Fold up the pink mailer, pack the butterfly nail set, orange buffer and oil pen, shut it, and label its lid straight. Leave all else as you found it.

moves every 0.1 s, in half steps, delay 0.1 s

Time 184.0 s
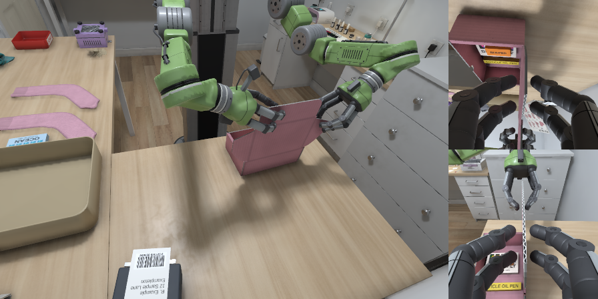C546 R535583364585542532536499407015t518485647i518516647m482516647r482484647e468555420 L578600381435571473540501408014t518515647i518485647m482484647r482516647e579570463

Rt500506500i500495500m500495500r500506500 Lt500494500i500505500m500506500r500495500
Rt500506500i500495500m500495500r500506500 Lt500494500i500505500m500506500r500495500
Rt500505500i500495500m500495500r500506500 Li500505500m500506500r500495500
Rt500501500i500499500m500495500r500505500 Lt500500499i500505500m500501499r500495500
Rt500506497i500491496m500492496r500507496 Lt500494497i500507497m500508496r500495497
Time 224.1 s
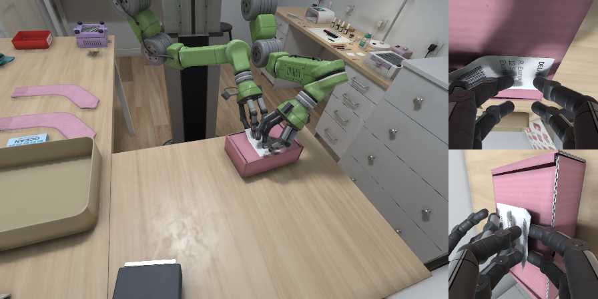C546 R534618393531567432473575561006t518491646i518512647m482511646r482491647e444589462 L540618375444579474541500409022t518519647i518481646m482481646r482519647e545585460

Rt500497500i500500499r500498500
Rt500497500i500499499r500498500
Rt500497500i500498499r500498500
Rt500496500i500496498r500497500
Rt500496501 Lt502501500
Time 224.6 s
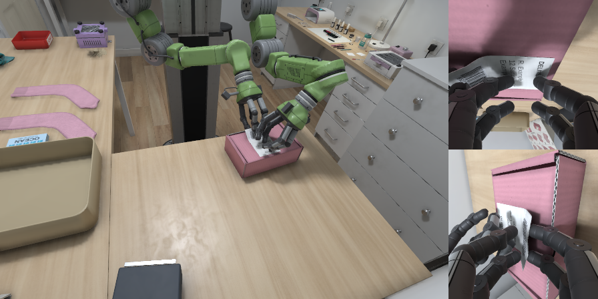C546 R534618393531567432473575561011t518486646i518513647m482511646r482489647e444589462 L540618375444579474541499409022t518519647i518481647m482481646r482519647e545585460

Rt500497500i500495498r500491501 Li500502501
R498498501i500495498
R498498504t500499500i500495498r500494501
R495496508i500496498
R496494512
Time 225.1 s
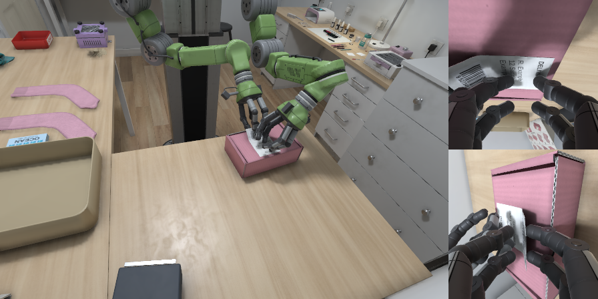C546 R534618394531567432473575561012t518482646i518510646m482511646r482481647e444589462 L540618375444579474541499409022t519519646i518481647m482481646r482519647e545585460

R493494516i500498497
R491492520i500499498 Lt501502501
R488492523i500500498
R486492527i500500499 Li500504501
R488496523t500498500i500501501
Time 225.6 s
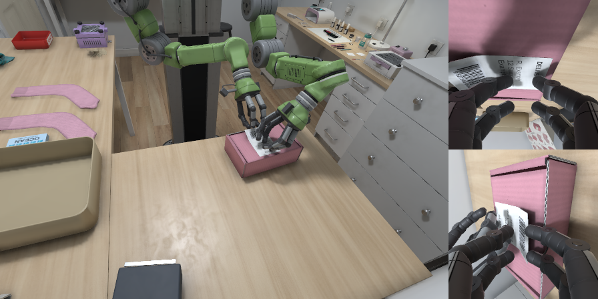C546 R532617397531567432473575561013t518482646i518510645m482511646r482480648e441589463 L540618375444579475541500409022t519518646i518480647m482481646r482519647e545584460

R491496520r500499499 Lt500502501
R495496510
R498500501t500499500
hold
hold
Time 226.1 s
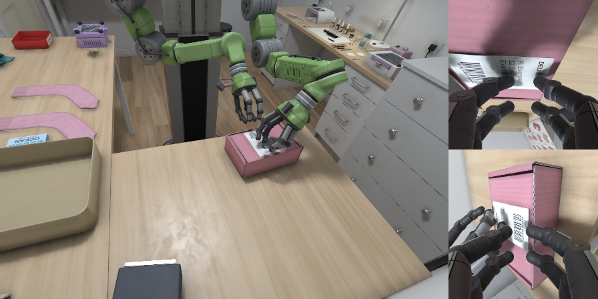C546 R530616402531567432473575561016t518479646i518511646m482511646r482479647e438589464 L540618375444579474541499409022t519520647i518481647m482481646r482519647e545585460

Lt500501501
Li500502500
R504502495
R503504493
hold
Li500502501
hold
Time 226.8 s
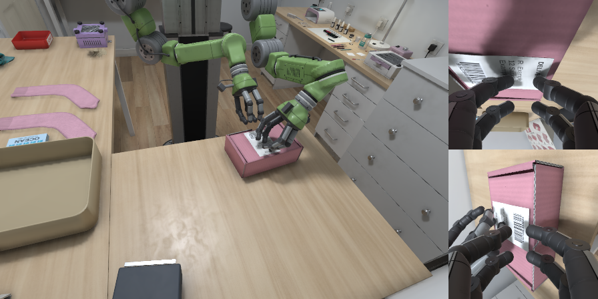C546 R530616401531567432473575561016t518479646i518511646m482511646r482479647e439589464 L540618375444579474542499409022t518519647i518481646m482481646r482519647e545585460

hold
R482490494 L499510503500502500500
R459478490 L498500504499502498500
R437466489 L498490504499500491500
R428460490 L498484504502500485500i500501500
R427460491 L496486505506500475500t500499499i500500499
